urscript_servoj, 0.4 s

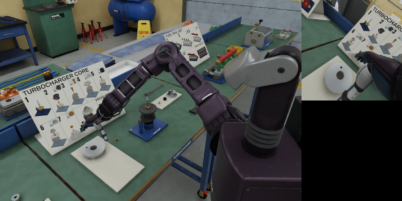R joints -47 129 18 101 -116 32 -88, 545 -343 90, 7 13 -99, 89 -45 0, 81, tips 13 -24 95, 18 103 95, 3 104 97, -10 104 93, -24 101 75. Torso joints 647. Base. Camera 252 360 716, 6 -84 -54, -100 -5 -3
servoj([-0.8203, 2.2441, 0.3094, 1.7618, -2.0234, 0.5599, -1.5274])
rq_move(0)
set_thumb([0.013, -0.024, 0.095])
set_index([0.018, 0.103, 0.095])
set_middle([0.003, 0.104, 0.097])
set_ring([-0.010, 0.104, 0.093])
set_little([-0.024, 0.101, 0.075])
set_torso([0.647])
set_base([0.000, 0.000, 0.0000])

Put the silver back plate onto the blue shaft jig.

servoj([-0.9483, 2.3002, 0.3323, 1.6868, -2.0905, 0.4757, -1.5630])
set_thumb([0.013, -0.025, 0.095])
set_base([0.000, 0.000, 0.0003])
